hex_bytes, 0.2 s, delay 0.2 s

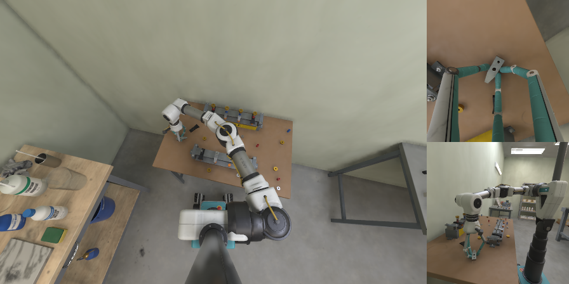R -238 1015 502, 0 100 0, -17 0 99, 19, tips 0 -28 199, 10 6 200, -6 5 200. Base. Camera 1027, 0 91 41, 100 0 0

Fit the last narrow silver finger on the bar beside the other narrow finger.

7FF7F97E48007FF81EEEB80089C7D775279A7AC8AC79C7A4800800800
